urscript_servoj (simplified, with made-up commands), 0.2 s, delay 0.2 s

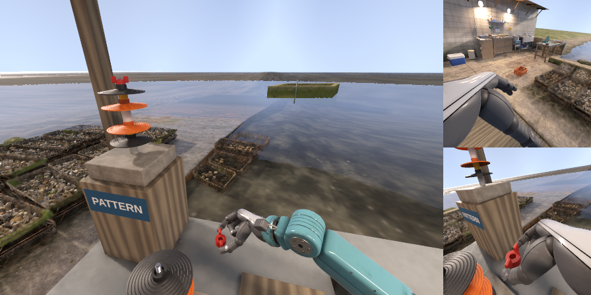R joints 24 40 -25 123 42 -58 71, 484 -127 319, 13 75 -65, 99 -17 0, 33, tips 15 14 124, 15 79 125, 7 44 68. L joints -3 146 18 131 -87 95 11, 379 423 549, 60 39 -70, 55 -83 0, 96, tips 15 12 123, 21 -106 124, 4 -106 125. Torso joints 378. Base. Head -16 23. Camera 135 -26 739, 89 -25 -39, -27 -96 0
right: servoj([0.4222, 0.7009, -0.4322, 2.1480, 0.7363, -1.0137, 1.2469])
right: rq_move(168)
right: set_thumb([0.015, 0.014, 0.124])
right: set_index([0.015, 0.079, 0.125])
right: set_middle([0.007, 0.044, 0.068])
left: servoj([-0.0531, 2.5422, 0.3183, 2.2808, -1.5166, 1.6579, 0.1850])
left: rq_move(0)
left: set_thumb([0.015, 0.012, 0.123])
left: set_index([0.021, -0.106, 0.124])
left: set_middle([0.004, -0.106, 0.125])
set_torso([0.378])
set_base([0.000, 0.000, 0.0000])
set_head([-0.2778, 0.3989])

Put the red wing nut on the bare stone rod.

right: servoj([0.6147, 0.5673, -0.5781, 2.1258, 0.8401, -1.1104, 1.1517])
right: rq_move(208)
right: set_thumb([0.015, 0.018, 0.124])
right: set_index([0.015, 0.076, 0.125])
left: servoj([-0.0516, 2.5417, 0.3179, 2.2814, -1.5166, 1.6582, 0.1842])
set_head([-0.2760, 0.4001])
